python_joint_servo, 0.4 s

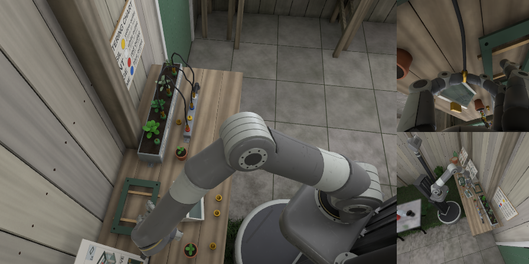R joints -36 49 24 99 -66 60 63, 452 393 46, 22 -24 -95, 96 21 17, 6, tips 0 -12 157, 30 91 178, 0 17 160, -30 91 178. Torso joints 796. Base. Camera 164 471 1150, 36 -35 -87, -73 -68 -3
arm.servo_j([-0.624, 0.847, 0.425, 1.722, -1.147, 1.053, 1.106])
arm.gripper.move(0.006)
arm.move_thumb(0.000, -0.012, 0.157)
arm.move_index(0.030, 0.091, 0.178)
arm.move_middle(0.000, 0.017, 0.160)
arm.move_ring(-0.030, 0.091, 0.178)
torso.move(0.796)
base.move(0.000, 0.000, 0.000)

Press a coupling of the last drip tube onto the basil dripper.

arm.servo_j([-0.611, 0.823, 0.430, 1.739, -1.140, 1.048, 1.100])
arm.gripper.move(0.000)
arm.move_thumb(0.000, -0.004, 0.151)
arm.move_index(0.030, 0.093, 0.177)
arm.move_middle(0.000, 0.005, 0.153)
arm.move_ring(-0.030, 0.093, 0.177)
